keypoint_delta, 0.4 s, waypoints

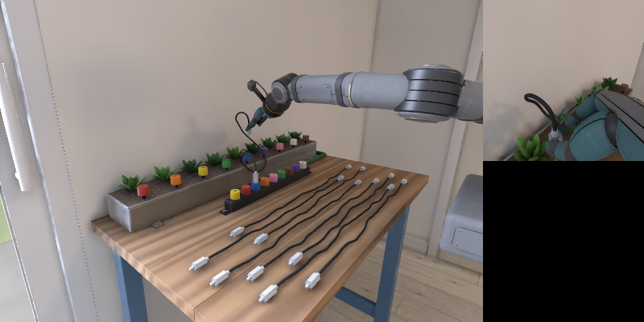R 25 170 892, -64 72 26, 38 0 93, 2, tips 14 29 104, 13 50 106, 6 38 52. Base. Camera 354, 0 30 95, 100 1 0

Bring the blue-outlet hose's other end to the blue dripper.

R493551507498497507495497498t500510496i502489496m500500500 B500500500
